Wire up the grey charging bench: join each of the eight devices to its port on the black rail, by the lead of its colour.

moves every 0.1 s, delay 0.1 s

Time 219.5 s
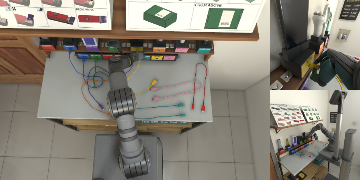C573 R503754381498579561600497507001t510530589i515549593m505537553e490667292

R501499500t500499500i500501500
R500500499t500498500i500502500
R500501496t500498500i500502500
R500501491t500497500i500502500
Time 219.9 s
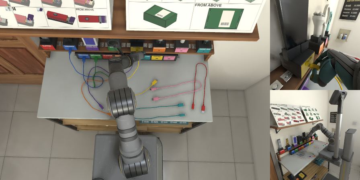C573 R503754380497579561600497508005t510527589i515552593m505537553e490666291

R500501488t501492501i499508499m500499503
R499501487t502494501i499507498m500499506
R499501491t503496501i499504499m500499507
Ri500501499m500500505
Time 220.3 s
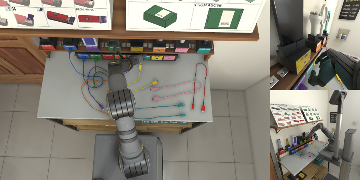C573 R502755376497579561600497508014t512521590i514558592m505536558e489664289

Rm500500504
Rt501500500
hold
hold
R501489490500499500500
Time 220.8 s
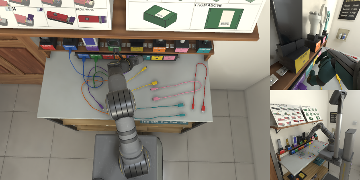C573 R502755375498579561600497508014t514521590i514558591m505536562e489664289

R501480480499497499500
R502477478495491495500
R503482483491484491500
R505486489489479488500
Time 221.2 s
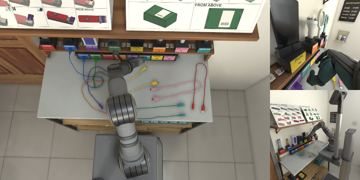C573 R503748369496582558599494516014t514521590i514558591m505536562e491657281

R507490492488478487500
R510495496488477486500
R512500500489477486500
R511505503490477486500
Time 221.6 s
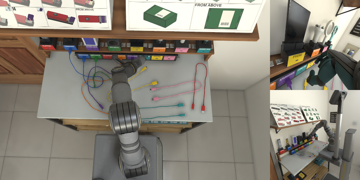C573 R505746366496590543587482545014t514521590i514558591m505536562e494654277

R509509503490478485500
R506511501490478485500
R504511500491478485500
R503512500492477485500
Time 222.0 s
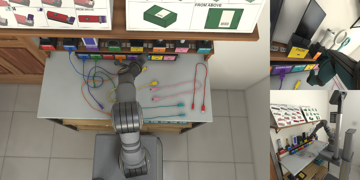C573 R509749366504595531565474571014t514521590i514558591m505536562e495655278

R502512500492477484500
R502513500492478484500
R502512500493478483500
R502512500494478483500
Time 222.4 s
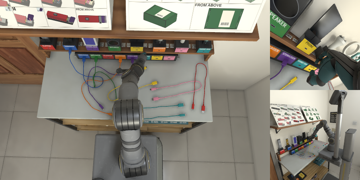C573 R510754366516596524535472589014t514521590i514558591m505536562e496656281

R501512500494478483500
R500513500494478483500
R500513501495478483500
R500513501495477483500
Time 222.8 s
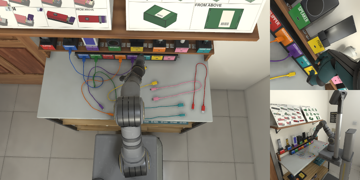C573 R510759366531592523501475597014t514521590i514558591m505536562e497658284

R500514501496478483500
R500514501496478482500
R500515501497478482500
R500515502498478482500
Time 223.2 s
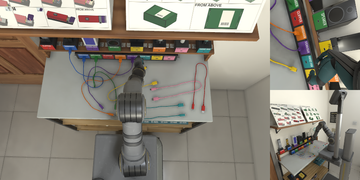C573 R511764366544584530468484593014t514521590i514558591m505536562e498661287

R500516503498478483500
R501516504499480484500
R501515504499483486500
R501517503500489491500
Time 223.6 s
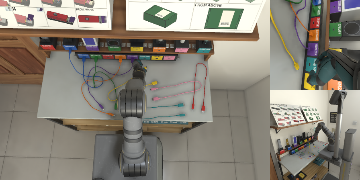C573 R511770368552574542441496581014t514521590i514558591m505536562e498666292

R501517502500494495500
R501513501
hold
hold
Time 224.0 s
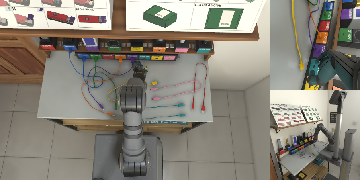C573 R511775369554570546435500576014t514521590i514558591m505536562e498669295

hold
R503508502500501501500
R505516504
R505523504499501500500
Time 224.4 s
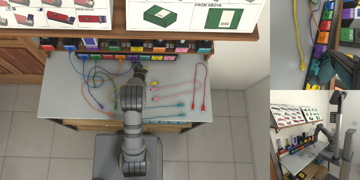C573 R512778370554571546435500576014t514521590i514558591m505536562e499672297

R504523503500501500500
R502519502
R501514501
R500508500
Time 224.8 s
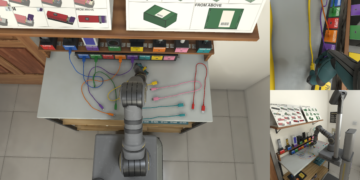C573 R513785371554571545436500577014t513521590i514558591m505536562e499678301

hold
R500504499499500500500
Rt501499501
hold
Rt502504501i501496501
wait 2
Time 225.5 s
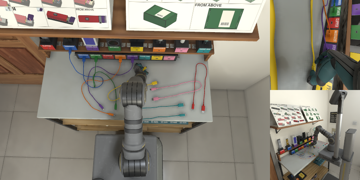C573 R513785371554571545436499577012t513522590i514557591m505536562e499678301

R501504499t501503500i500495500
hold
Rt501502500i501495500
Rt501502500i501495500
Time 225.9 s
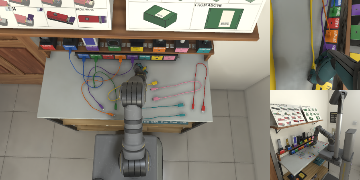C573 R513785371554571546436499577008t514525590i514555592m505536562e499678301

Rt501502500
Rt501502500i501495500
Rt501502500i501495500
Rt501502500
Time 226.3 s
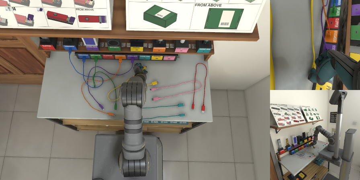C573 R513785371554571546436499577005t514527590i515552591m505536562e499678301

Rt501502500i501495500
Rt501501499i501497499
Rt501506496i501492496m500500498
Rt502512493i502487492m500500497
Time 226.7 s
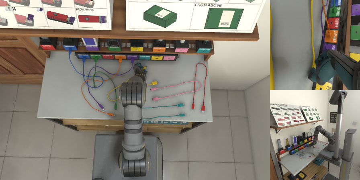C573 R513785371554571546436499577003t514528590i515551591m505536562e499678301

Rt502513493i503487493
Ri501486493m500500497
Rm500500497
Rt503514493
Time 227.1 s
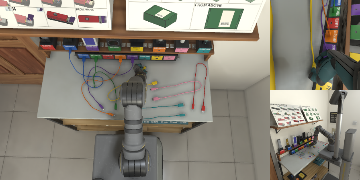C573 R513785371554571545436499577002t514528590i516550590m506536558e499678301

Rm500500497
hold
hold
R501501493t502514492m500501498
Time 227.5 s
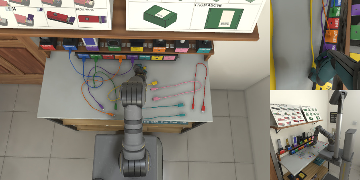C573 R513785371554571546436499577002t514528590i517549590m506536555e499678301

R501494481
R500485473499496500500
R499475472500490500500t502512493i501489493m500501499
R498471478500484500500t501510495i500490494
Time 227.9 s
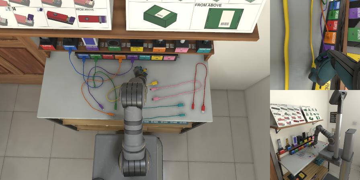C573 R512782364553571547434500575003t514528590i517549591m506537553e500671297

R497470486500480500500t501512494i501489493
R495470495500478500500t502514493i503487492
R494471502500478500500t502514492
R494472506500478500500t502516492i502485491
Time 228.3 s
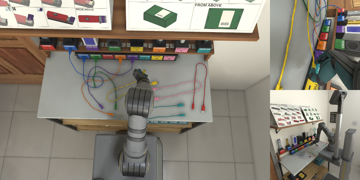C573 R510770360539571559417500555003t513528590i516549591m505538553e506663288

R493474510499478500500
R493474513500477500500t502514493i503486492
R492475514500477500500t502513493i501488492
R492475515500478500500t502508496i501491495
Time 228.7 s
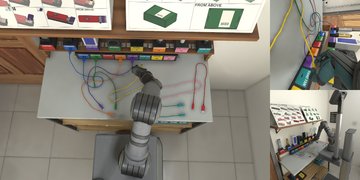C573 R507760364521571568404500529003t512528590i516549592m505538553e510660285

R491477516500480500500t501507497i500493496
R492485516499485500500i499493496
R492495516499490500500
R494502513500494500500i502492495
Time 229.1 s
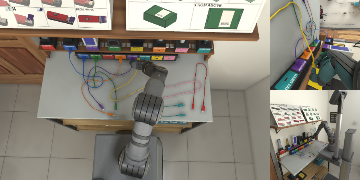C573 R503753370505571570400500506003t512528590i515549592m505538553e510661286

R496503508
hold
hold
hold
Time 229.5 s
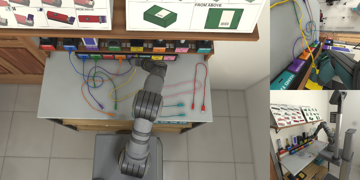C573 R501754373502571570400500503003t512528590i516549592m505538553e510663288

hold
R501499504499502504500
R502498509497503508500
R502498511497503510500
R501499510497502508500
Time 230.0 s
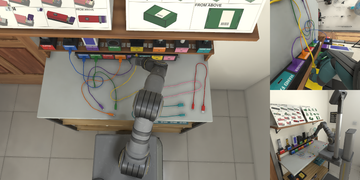C573 R502753374499573569400494505003t512528590i516549592m505538553e512665290

R500499509498502506500
R500499508
R501500505
hold
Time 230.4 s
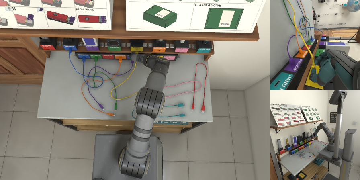C573 R502753378496574567401487507003t512528590i516549592m505538553e512667292

hold
hold
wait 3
R500499501
hold
